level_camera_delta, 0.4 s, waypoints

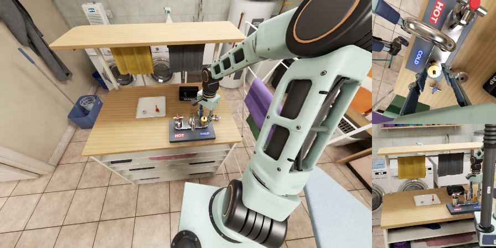R 106 556 458, 0 100 0, -71 0 70, 46. Camera 645, 0 80 60, 100 0 0

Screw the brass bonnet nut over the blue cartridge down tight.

R499500500500400500460
